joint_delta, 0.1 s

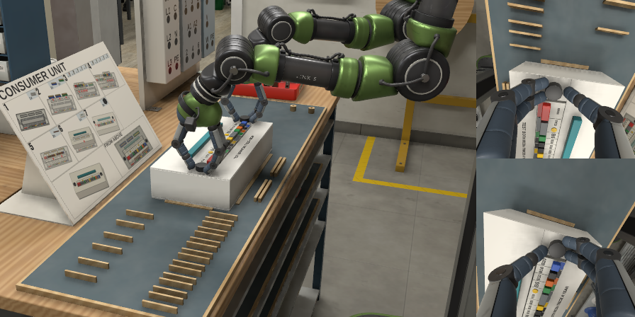R joints -31 7 92 -10 -59 -164, 514 21 983, 0 0 -100, -95 -30 0, 22, tips 0 -20 145, 12 18 146, -12 20 146. L joints 14 3 96 12 -61 162, 540 316 983, 0 0 -100, 100 -3 0, 22, tips 0 20 145, 12 -18 147, -12 -19 147. Torso joints 821. Base. Camera 217 1399 1509, 20 -89 -41, -97 -23 1

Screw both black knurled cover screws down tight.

R500500500500500500494t500505500i500500500m500496500 L500500500500500500482t500496499i500504499m500504499 B500500500
